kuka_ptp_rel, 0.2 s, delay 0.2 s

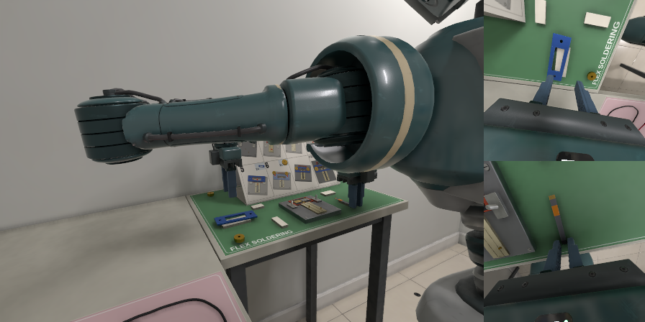R joints 106 16 -121 120 -89 60 91, 318 -37 871, 0 0 -100, 16 -99 0, 14. L joints 79 81 -76 124 90 -93 -42, 350 343 956, -1 0 -100, -100 -8 1, 42. Torso joints 382. Base. Camera -232 440 1161, 95 -22 -21, -24 -97 -6

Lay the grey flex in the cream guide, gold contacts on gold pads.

R: GRIP(8.2)
